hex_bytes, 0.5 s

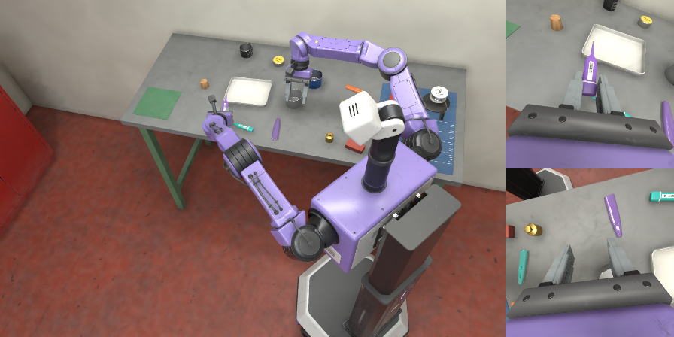R 58 1204 1144, -13 91 -40, -95 0 30, 56. L -232 1239 1134, 4 52 85, 100 0 -4, 25. Base. Camera 1331, -8 82 56, 100 9 0

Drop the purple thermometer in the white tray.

80080080080080080067C80580D800800800800FF09747DE5A0
